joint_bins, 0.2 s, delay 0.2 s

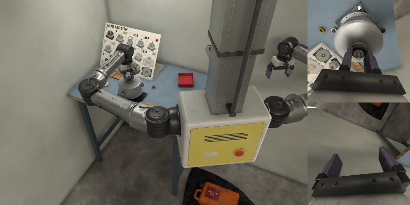R joints 101 82 -90 118 96 -98 37, 400 -434 1022, 0 0 -100, 0 100 0, 94. L joints 84 55 -81 90 87 -94 52, 564 365 960, 0 0 -100, -31 95 0, 31. Torso joints 271. Base. Camera -668 272 1922, 72 -3 -69, -8 -100 -4

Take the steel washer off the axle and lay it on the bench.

128 128 128 128 128 128 128 255 128 128 128 128 128 128 128 0 128 128 128 128
